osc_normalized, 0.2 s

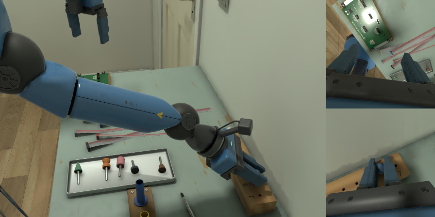R 464 -629 68, 41 -67 -62, -85 -53 0, 18. L 509 -60 235, 2 -1 -100, 15 -99 1, 94. Base. Camera -34 -754 596, 63 50 -59, 61 -79 0

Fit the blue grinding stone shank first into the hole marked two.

[0.004, 0.005, 0.129, -0.001, 0.002, 0.008, 1.00, 0.000, 0.000, 0.000, 0.000, 0.000, 0.000, -1.00, 0.000, 0.000, 0.000]
